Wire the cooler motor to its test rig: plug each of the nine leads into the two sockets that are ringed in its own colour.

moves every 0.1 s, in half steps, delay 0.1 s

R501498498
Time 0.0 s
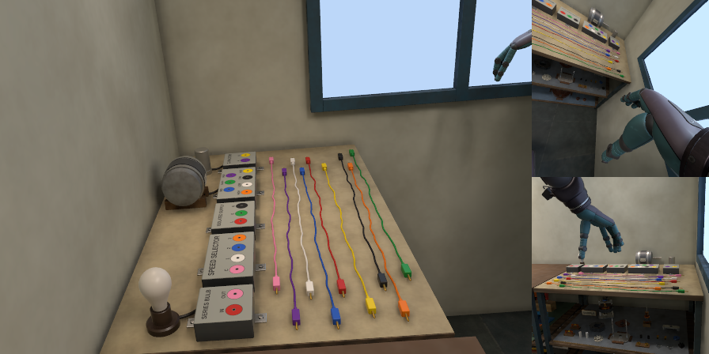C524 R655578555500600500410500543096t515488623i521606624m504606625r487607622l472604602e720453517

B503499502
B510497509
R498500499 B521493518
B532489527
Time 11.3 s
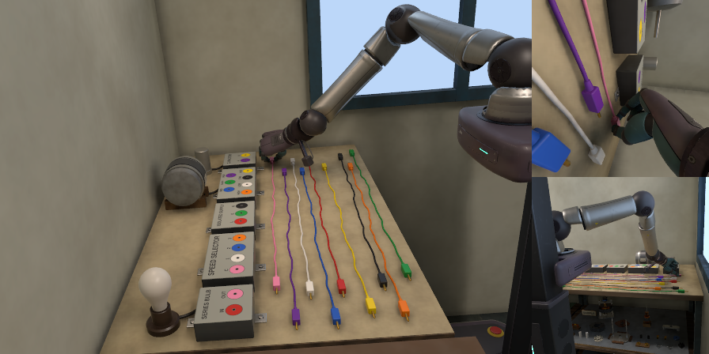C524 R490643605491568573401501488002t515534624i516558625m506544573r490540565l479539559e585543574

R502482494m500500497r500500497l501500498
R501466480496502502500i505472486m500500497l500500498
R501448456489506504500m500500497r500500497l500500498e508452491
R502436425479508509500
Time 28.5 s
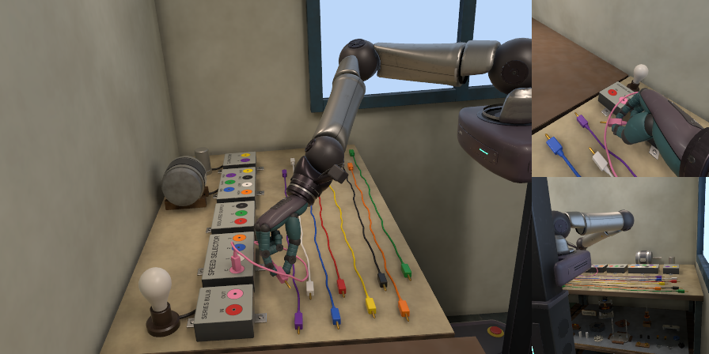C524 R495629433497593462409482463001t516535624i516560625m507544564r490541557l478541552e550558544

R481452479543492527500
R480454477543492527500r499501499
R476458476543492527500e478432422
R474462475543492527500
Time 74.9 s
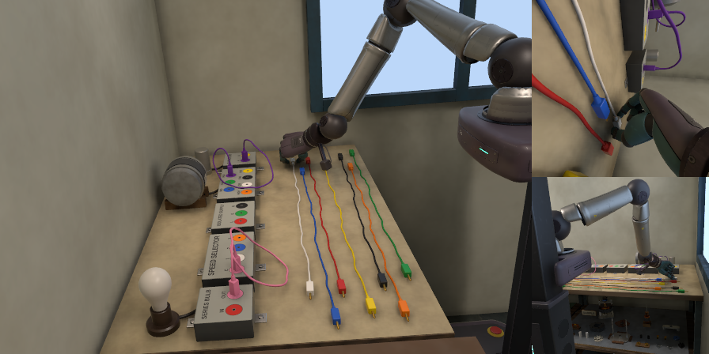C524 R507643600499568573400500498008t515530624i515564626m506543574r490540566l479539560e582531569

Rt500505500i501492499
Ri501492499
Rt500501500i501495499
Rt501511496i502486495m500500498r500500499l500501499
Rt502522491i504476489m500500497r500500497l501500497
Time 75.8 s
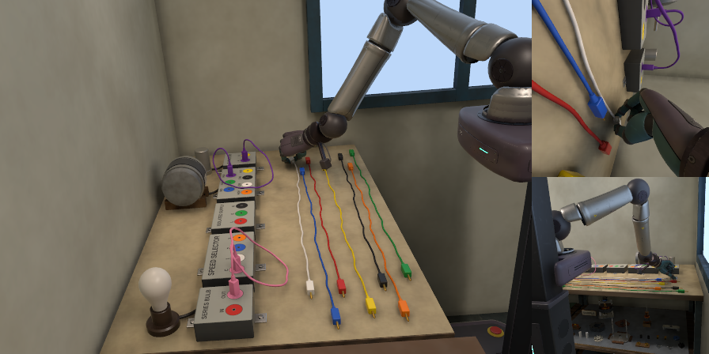C524 R507643600499568573400500498000t511537623i518559626m506544571r490540563l479539557e582531569

R498452490482506508500t509520492i503477490m500500497r500500497l500500498
R494438479471512512500t508512496i502485494m500500497r500501497l500500498e532448493
R492434469464516514500m500500497l500500498
R487432460460516516500m500500497r500501498l500501498
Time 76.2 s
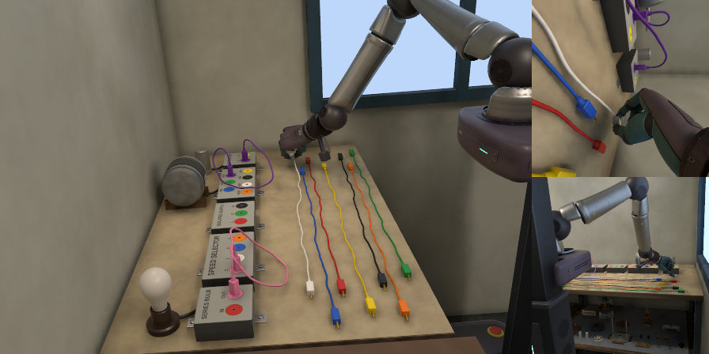C524 R506638599499574567400497501000t514536624i518558626m506544567r490540559l479540554e585525568

R484436454459518517500t502514496i501486495m500500497r500501498
R482440450457518519500
R481446446456518517500
R479452445455518519500t500514495m500501499r499501499l500501499
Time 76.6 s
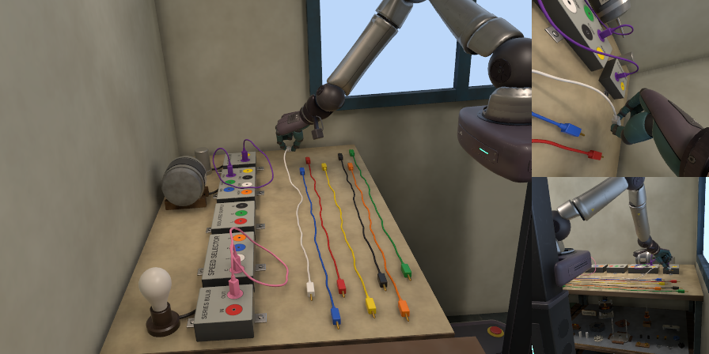C524 R504628591497587549401490513001t518535624i516558626m506544564r490541557l478541552e590516566

R477456441455518519500e521474491
R475460441456518517500e520482496
R473464440456518517500e515488497
R472468438457518519500e511492499
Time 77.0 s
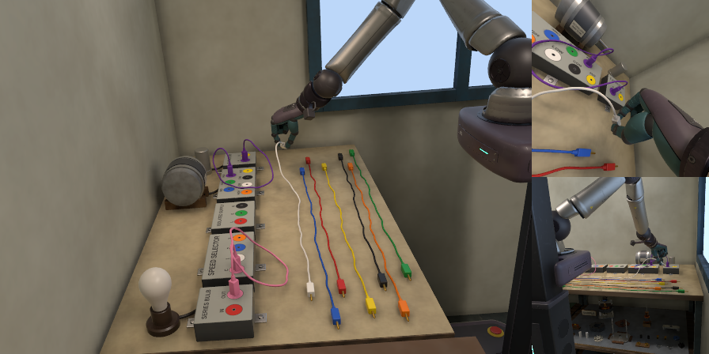C524 R500621581492596526405485526002t517535624i516558626m506545563r490542556l478542551e593511564

R470472440457518519500e509500505
R467476440457518519500
R466480439456518517500
R463486439456518517500
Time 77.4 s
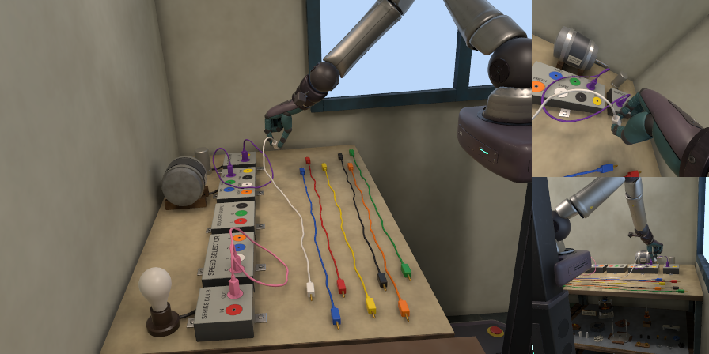C524 R495617571484599503409484539002t517535624i516558626m506545563r490542556l478542551e594511565

R462492440456518517500
R459498443456518520500
R457504446456518520500
R455512451456518520500
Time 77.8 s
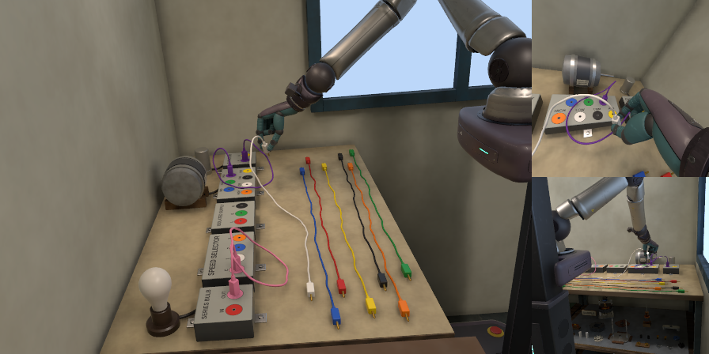C524 R489615561476596484415487551002t517535624i516558626m506545563r490542556l478542551e595516568

R456522456456518517500
R462532467456518517500
R472536478459516517500e517628544
R483534486466514515500t499514496r500501500e525618538
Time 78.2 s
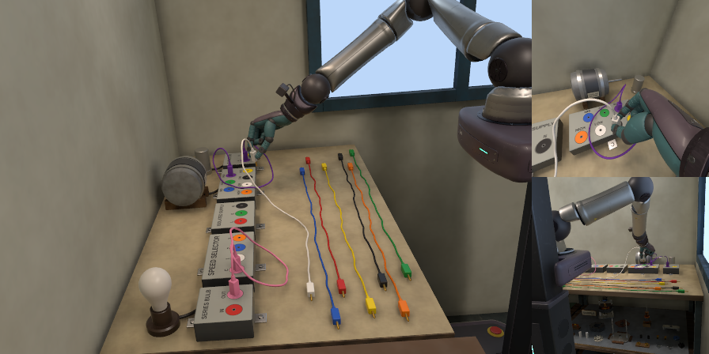C524 R480618552463584462422494563002t517535624i516558626m506545563r490542556l478542551e595531576

R492526493474510512500e525596527
R498516496e518564516
R501510498493504505500e508534507
Re503514503
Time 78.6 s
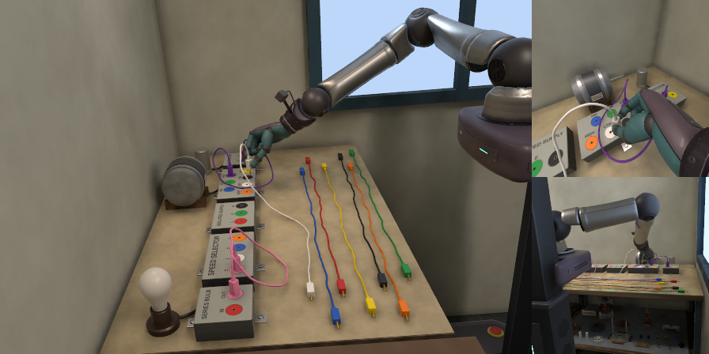C524 R477623550454574451427500568002t515535624i516558626m506545563r490543556l478542551e599548581

hold
hold
Rt502514495
hold
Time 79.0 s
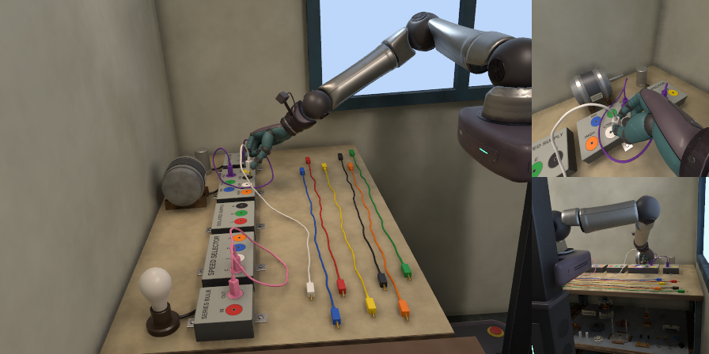C524 R477623550453573451428500569002t514535624i516558626m506545563r490543556l478542551e599549581

hold
hold
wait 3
R496500486498500499500
R491502477e489514498
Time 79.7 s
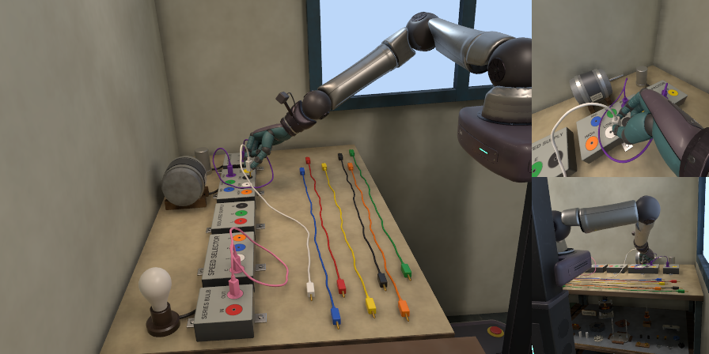C524 R477623550453573451428500569002t515535624i516558626m506545563r490543556l478542551e599549581

R488506471497500500500e484520497
R488508474e490526499
R493508481e494526500
R495510488e493520499
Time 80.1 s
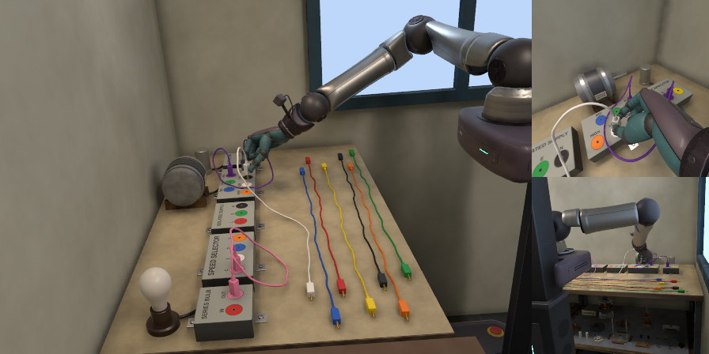C524 R475624546453573450427501569002t515535624i516558626m506545563r490543556l478542551e597552581

R500510494t503514495e497518500
R501510496
R503510497
R501510498
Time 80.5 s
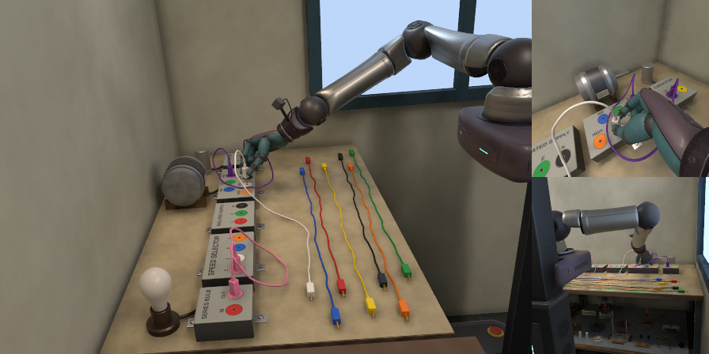C524 R475626545453573450428501569002t515535624i516558626m506545563r490543556l478542551e597555581

hold
hold
R503500497
hold
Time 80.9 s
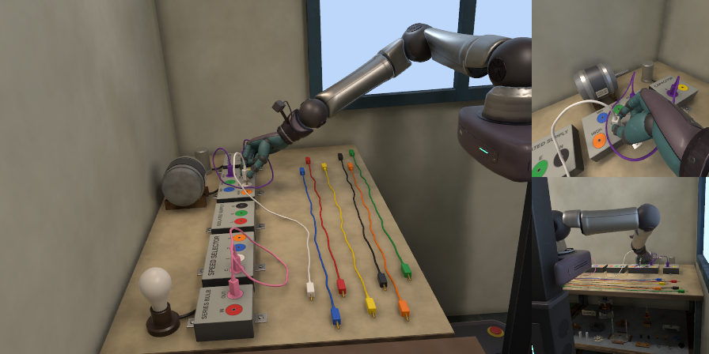C524 R475628545453573450428501569002t515535624i516558626m506545563r490543556l478542551e597556581

hold
hold
R501504496508500491500t503516494i503484494
R500508494519500482500t502516494
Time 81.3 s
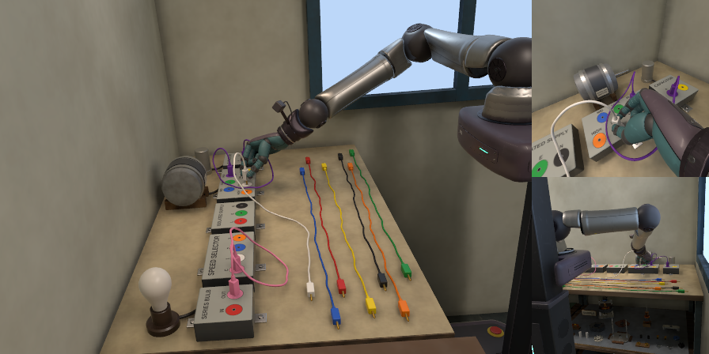C524 R475628545453573450428501569002t515535624i516558626m506545563r490543556l478542551e597557581

R498510493528500474500
R501510493533500468500t502518494i503481493
R501508493536500465500t502521492i503478491e418408442
R501508493534500466500t503524490i504475489
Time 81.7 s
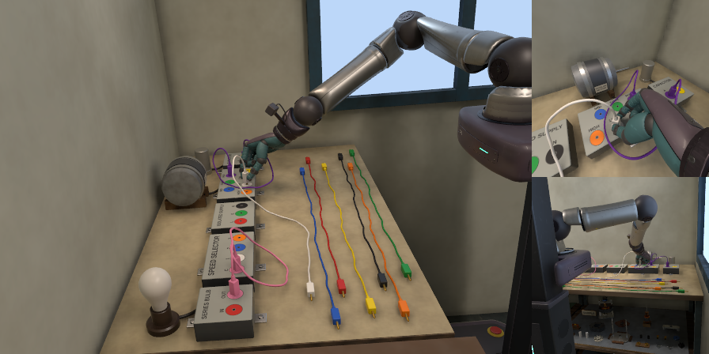C524 R475630544462583459428501569001t516535624i517559626m506545563r490543556l478542551e588546576

R505512494t504527488i503471486
R507518495509500489500t504529486i502468483
R508522499t505532484i506466482
R507526498
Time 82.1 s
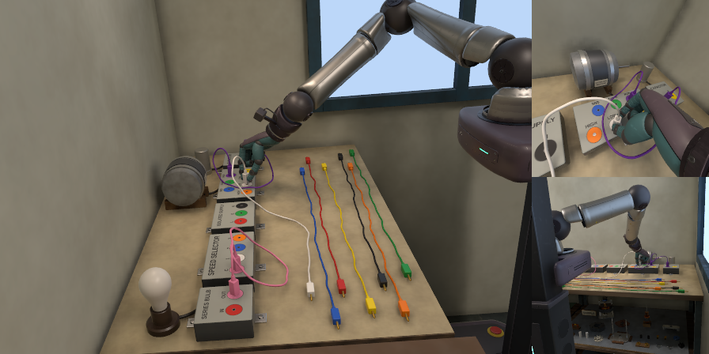C524 R475630544474592472428500569000t516536624i516559626m506545563r490543556l478542551e579536569

R507522495
R508522494
R510522495
Rt503531485i507465481
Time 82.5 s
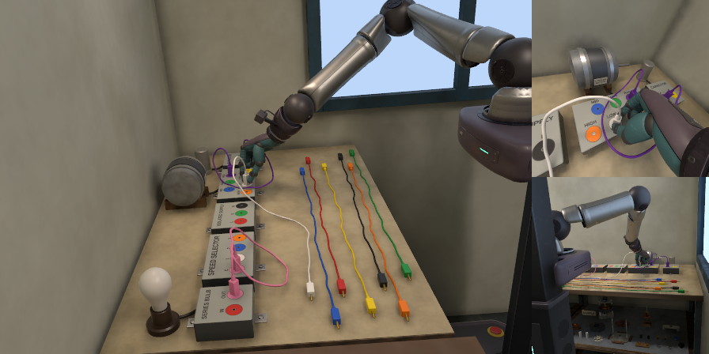C524 R475632544473592472428500569000t517537623i516559626m506545563r490543556l478542551e579537570

R505510497
R500498497
R500496497
R500498497
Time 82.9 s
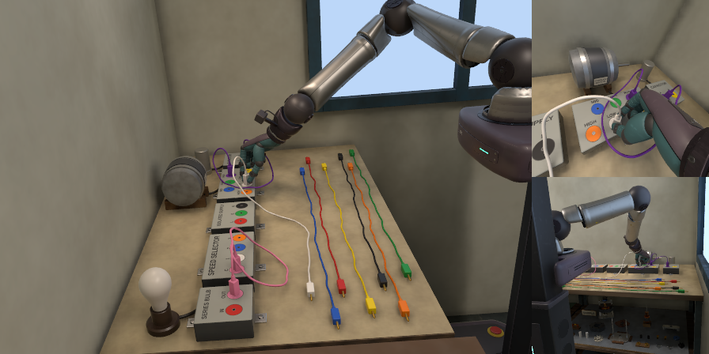C524 R475632545474592472428501569000t517537623i516559626m506545563r490543556l478542551e579537569

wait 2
Rt502525489i505473487
Rt501509497i502490497
Rt500499500i500501500
Rt500497500i499503500
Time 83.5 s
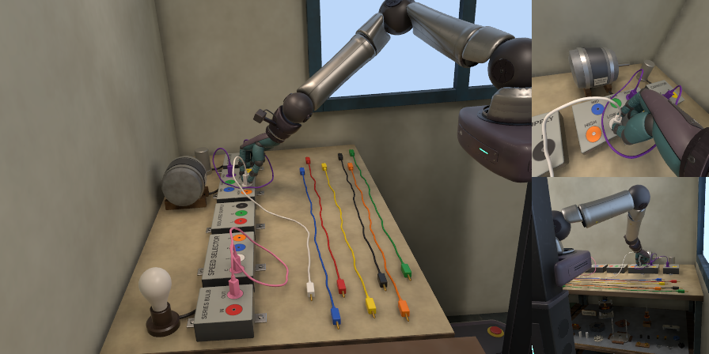C524 R475631544474592472428501569001t516536624i516560626m506545563r490543556l478542551e579536569

Rt500495500i499504500
Rt500493500i499505499m500498503r500499502l500498504
Rt499495501m500497505r500498506l500499503
Ri500502499m500500506r500499504l501498506
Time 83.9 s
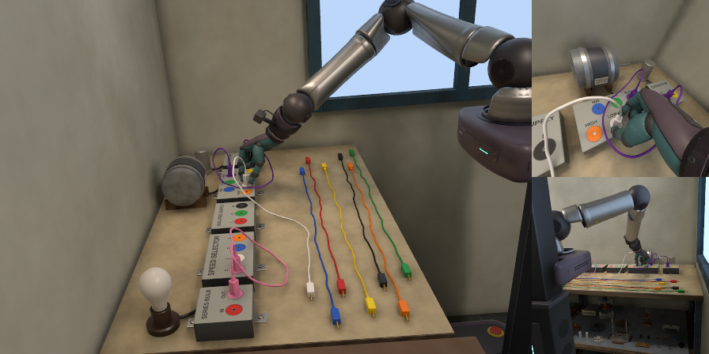C524 R475632544475592472428501569009t516530624i515564626m506544564r490542557l478541553e579536569

R503496500m500500504l501500503
R505488504i500499500r500498503l500500503
R509476508m500500502r500498504l500500502
R518450513m500500502
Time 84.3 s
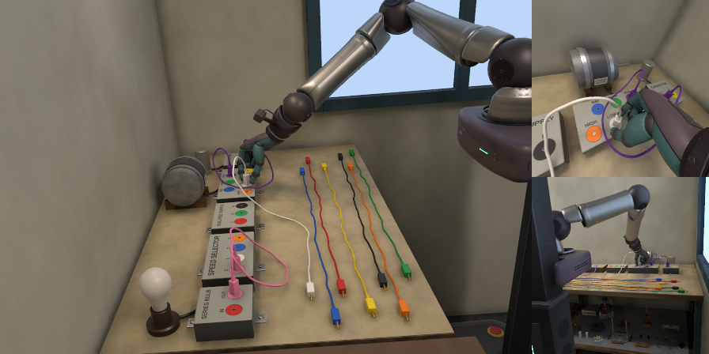C524 R475631545475592472428501569011t515528625i515566625m506543569r490540562l478540557e579536569

R525422517500498500500m500500502e541436499
R533396508499492502500m500500502r500501501l501500501e552418492
R536382492499488502500m500500502r500501501e557408486
R540384460499482502500m500500502r500501501e555408479
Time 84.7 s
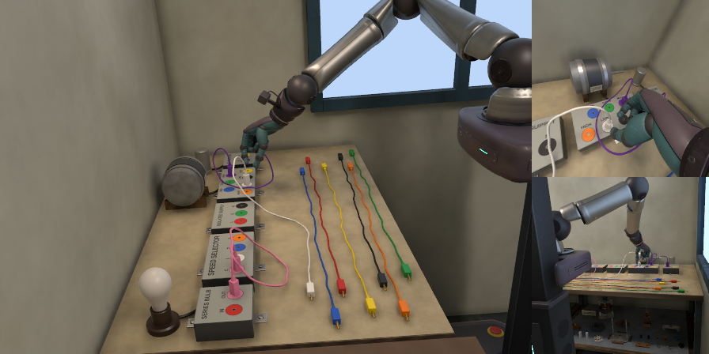C524 R479618547475592471426501568011t515528625i515565625m507543572r490540565l479540559e584527569

R542398430499478502500m500500502l500499501e548418475
R543424399497476500500m500501502e532436475
R543450381497476500500e518454476
R539472370497474500500e504470480
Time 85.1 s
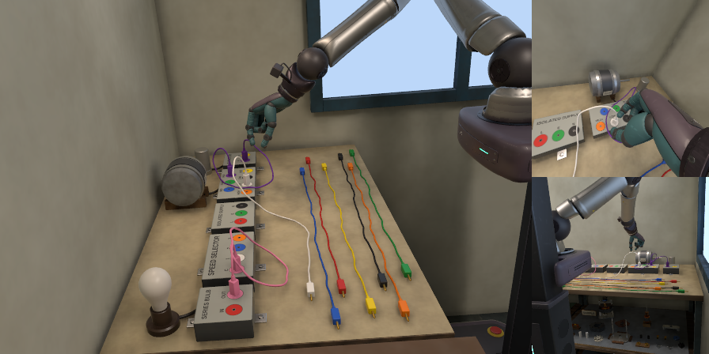C524 R485603536478592467419501559011t515528625i515565625m507543574r490540566l478539560e593513565

R539488364496474502500e490486484
R537502363496474502500e481498489
R536512361496474502500e470510492
R534520363496476502500e459522496
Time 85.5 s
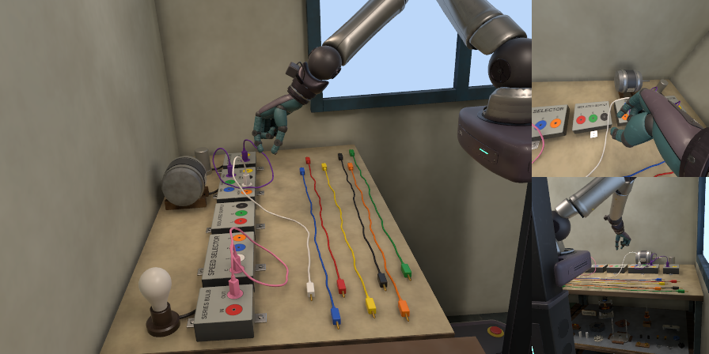C524 R492601514482591463412502547011t515528625i515565625m507544574r490540566l478539560e592509562

R533526364497476500500e450532496
R534532366497476500500e440540493
R533536367496474502500e434550490
R533542367497474503500e427558487
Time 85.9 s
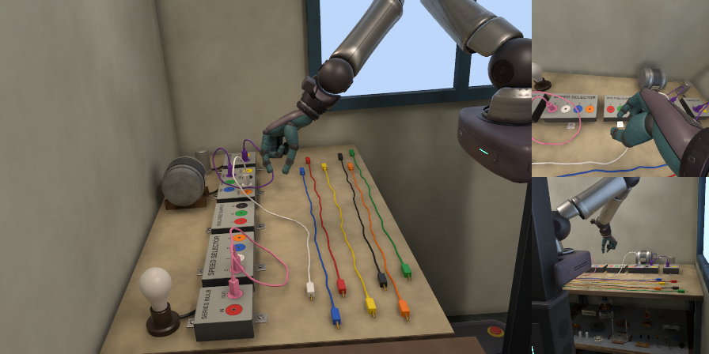C524 R497605494487591460407502536011t515528625i515565625m507544574r490540566l478539560e585514561

R533546370497474503500e424566484
R532552372497474503500e419572477
R531558376496476502500e417578470
R531564379496476502500e417586465
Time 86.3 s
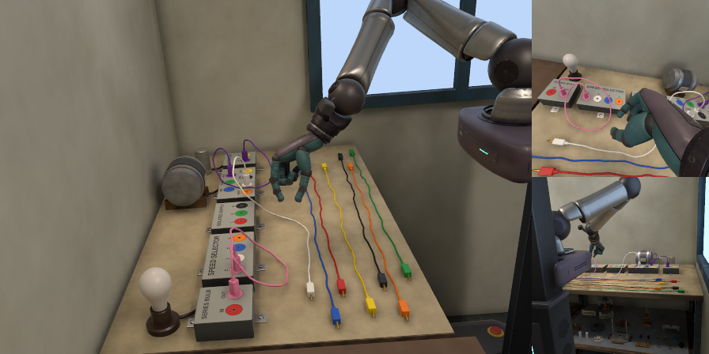C524 R503613470492590456402501520011t515528625i515565625m507544574r490540566l478539560e573523559

R530570383497476500500e421590460
R527574396497476500500e429592457
R525574410499476502500e442588463
R520566435497478503500e458572469
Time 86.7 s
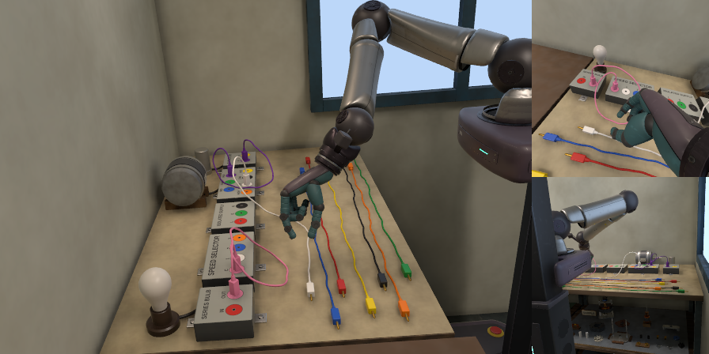C524 R508625452498589454400501506011t515528625i515565625m507544574r490540566l478539560e560537552

R514552456497482503500e475558483
R508534475499488502500
R505520488499492502500
hold
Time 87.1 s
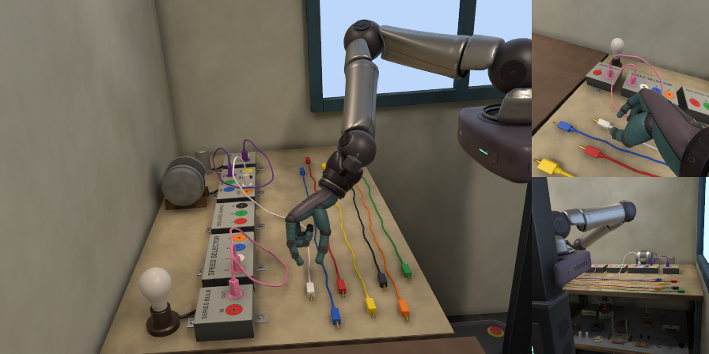C524 R510633444502588453400500497011t515528625i515565625m507544574r490540566l478539560e554548549

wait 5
R502498501
hold
hold
R501504493496502499500
R500510484487502499500
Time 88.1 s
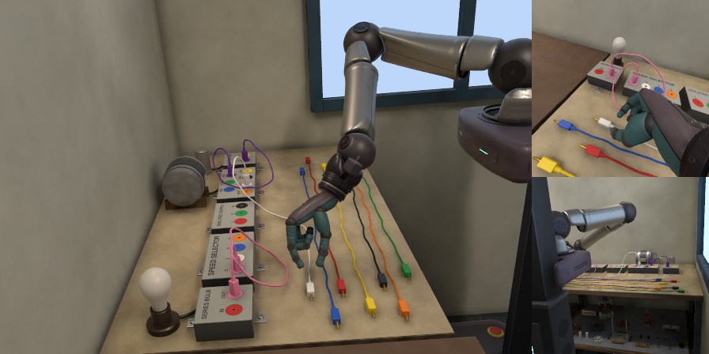C524 R510634444502588453400500495011t515528625i515565625m507544574r490540566l478539560e554549549

R498526475474504499500
R498538472466506500500
R498546477463508500500
R502544483466508500500
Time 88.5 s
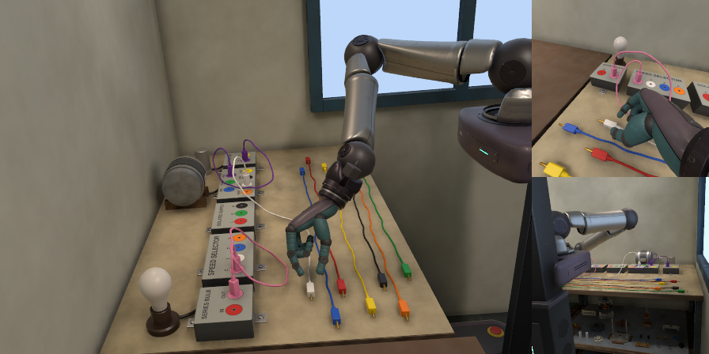C524 R509637441502583444400500497011t515528625i515565625m507544574r490540566l478539560e555560551

R501532493475506502500
R503520497483504501500
hold
hold
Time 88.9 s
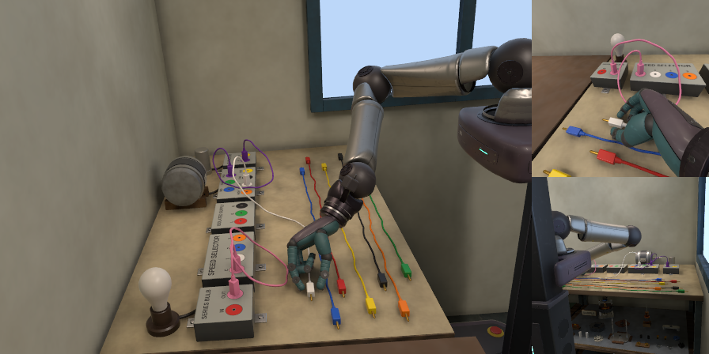C524 R509643438500573431400500501011t515528625i515565625m507544574r490540566l478539560e561578555

R500500500
hold
hold
Rt499506499i500496500
hold
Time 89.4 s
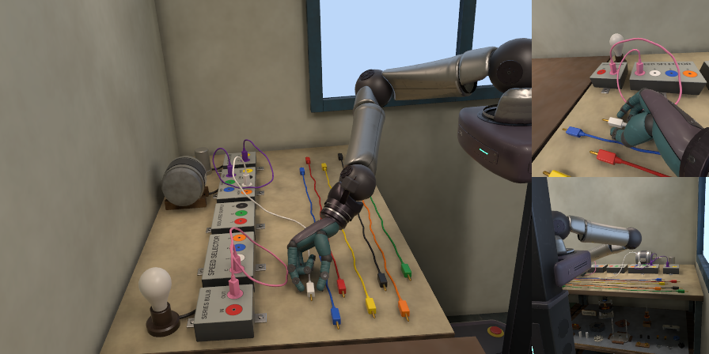C524 R509643438499572430400500501011t515528625i515565625m507544574r490540566l478539560e562579555

Rt499506500i500495500
Rt500504500i501495500
Rt500504500i501495500
Ri500497500
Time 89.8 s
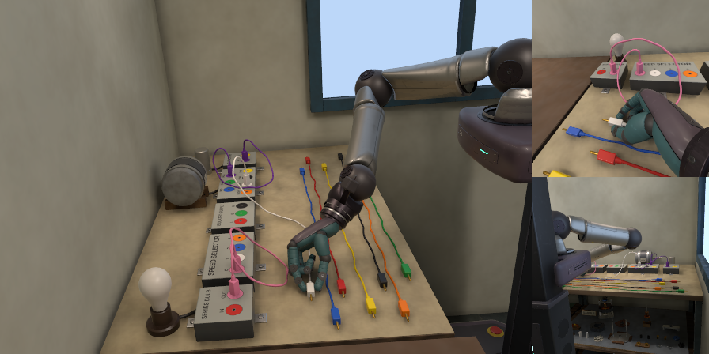C524 R509643438499572430400500501004t516533625i516560626m507544574r490540566l478539560e562579555

Rt500511496i501490496m500500499r500500499l501500499
Rt501522491i503480491m500500497r500500497l501500497
Rt502526489i505476489
Rt501517494i503484494m500500497r500500497
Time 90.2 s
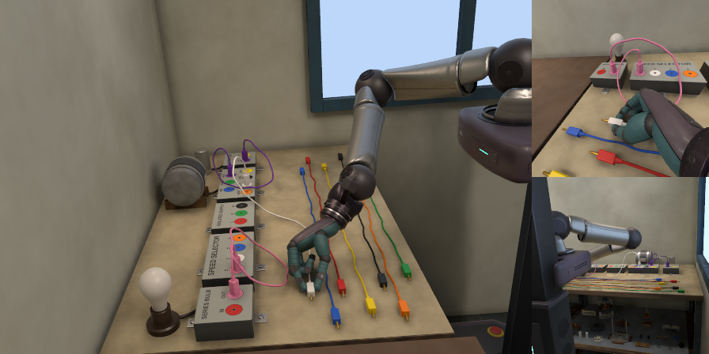C524 R509643438499572430400500501001t516535624i516558625m507544573r490540564l479539558e562579555

R503496500t501512496i502488496m500500497r500500497l501501497
R503492500m500500497
R500480500507498501500m500500497r500500497e488474495
R499466502514496502500m500500497r500501497l500500498e472438484
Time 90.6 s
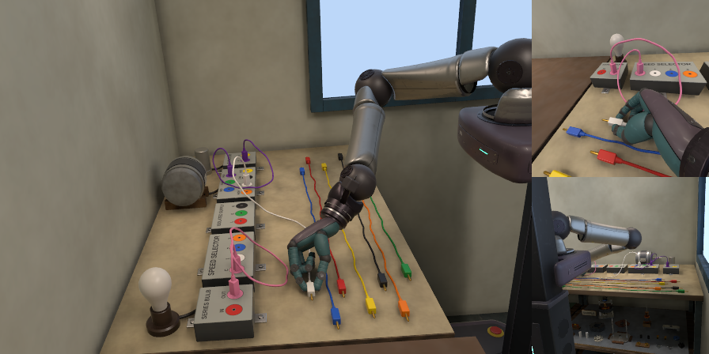C524 R509643438499572430400500501001t516535624i516559625m507544569r490540561l479540555e562579555

R494452500526496504500e455398472
R490442502536494505500m500500497r500501497l500500498e444360454
R486438504546494505500e446338440
R481436507550492506500t501514496i502486495m500500497r500501498l500501499e455328427
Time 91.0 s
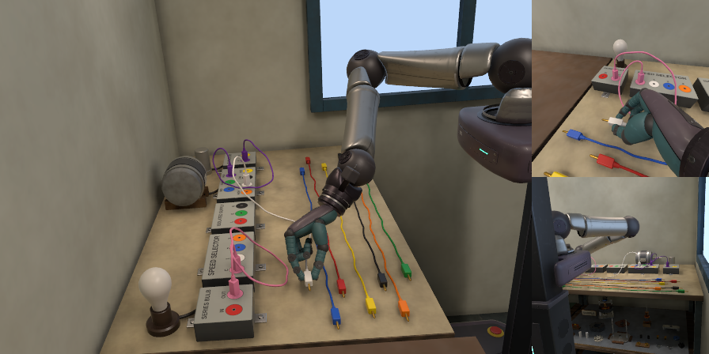C524 R508636438499581442400498498001t516535624i516559625m507544566r490541558l479540553e556566552

R477440509550492506500t501512496i502487495l500501499
R471442512550492506500m500501498r499501499
R467444514550492506500r499501499l500501499
R463448515550492506500
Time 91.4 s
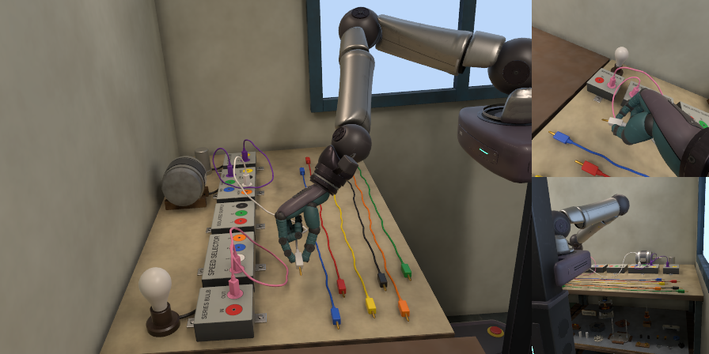C524 R504627441498594466400495493002t516534624i516558625m507545563r490542556l478541551e550539539

R460452516550492506500e501406413
R456456517550494506500e501428419
R453462517550492506500e499448425
R452468519550492506500e496464428
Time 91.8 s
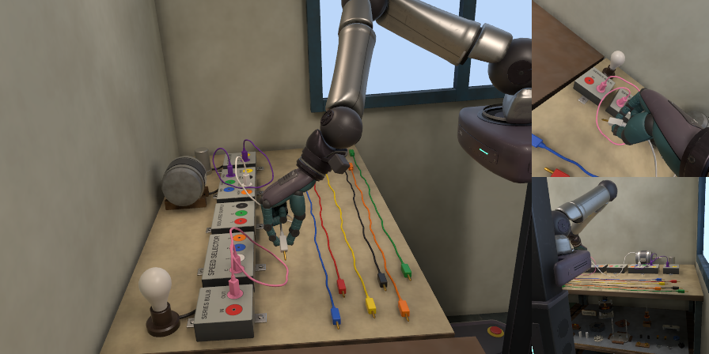C524 R498621444496599490401494488002t516534624i516558625m507545563r490542556l478542551e550522525

R449474519550492506500e492478430
R447480518552492508500e489490430
R446486517552492508500t501515495i502487495r500501500
R445494518552492508500
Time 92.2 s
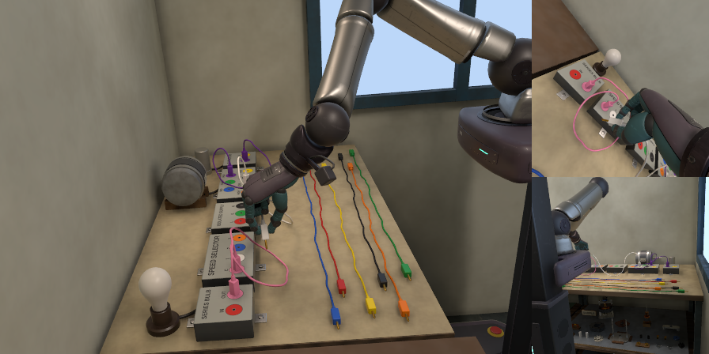C524 R488616448491597522402495481002t516534624i516558625m507545563r490542556l478542551e549517514

R444504515550494506500t501513496i502488496
R448516514550494506500t502516495i503485495
R455526509549492508500t502519493i503483493
R468534507549492508500t502521492i503479491
